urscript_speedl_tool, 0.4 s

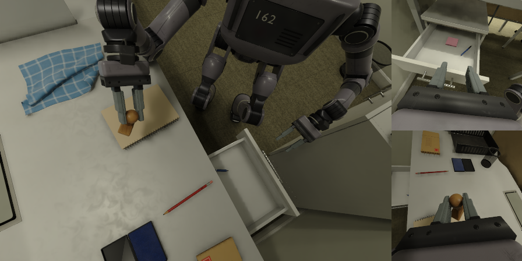R -104 414 168, 8 63 -77, -86 -35 -37, 30. L 429 658 179, -69 54 -49, -55 4 83, 46. Camera 848, 11 94 32, 99 -12 0

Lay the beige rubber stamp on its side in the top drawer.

speedl(in_tool([0.120, -0.203, 0.049, 0.02, -0.01, -0.49]), a=5) # right
rq_move(202) # right
speedl(in_tool([0.000, 0.000, 0.000, 0.00, 0.00, 0.00]), a=5) # left
rq_move(131) # left
